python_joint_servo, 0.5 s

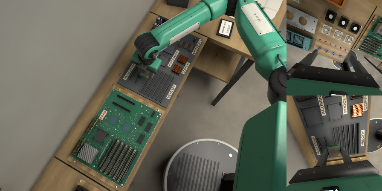R joints 66 64 -77 113 -103 86 -29, 511 -337 63, 0 0 -100, -97 22 0, 44. L joints 92 65 -83 115 95 -98 51, 510 333 224, 0 0 -100, 0 -100 0, 110. Torso joints 635. Base. Camera 399 97 981, 10 -33 -94, -96 -27 0
right.servo_j([1.155, 1.118, -1.337, 1.980, -1.795, 1.507, -0.499])
right.gripper.move(0.044)
left.servo_j([1.604, 1.129, -1.441, 2.005, 1.651, -1.708, 0.883])
left.gripper.move(0.110)
torso.move(0.635)
base.move(0.000, 0.000, 0.000)

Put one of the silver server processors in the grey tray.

right.servo_j([1.089, 1.388, -1.310, 1.980, -1.737, 1.407, -0.751])
right.gripper.move(0.034)
left.servo_j([1.603, 1.128, -1.441, 2.004, 1.650, -1.708, 0.883])
